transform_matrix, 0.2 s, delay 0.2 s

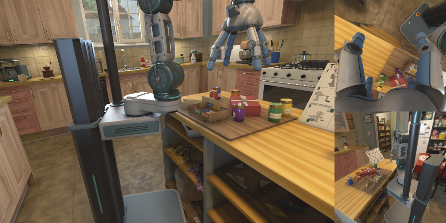R 398 -264 315, 0 0 -100, 0 100 0, 160, tips 0 -93 158, 93 0 158, 0 93 158, -93 0 158. Base. Camera 103 -806 365, 10 94 -32, 99 -13 -6
matrix: -1.000 0.000 -0.001 0.398 0.000 1.000 0.000 -0.264 0.001 0.000 -1.000 0.315; gripper: 0.160; thumb: 0.000 -0.093 0.158; index: 0.093 0.000 0.158; middle: 0.000 0.093 0.158; ring: -0.093 0.000 0.158
base: 0.000 0.000 0.000

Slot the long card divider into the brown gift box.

matrix: -1.000 0.000 0.000 0.397 0.000 1.000 0.000 -0.264 0.000 0.000 -1.000 0.315
base: 0.014 0.001 0.164
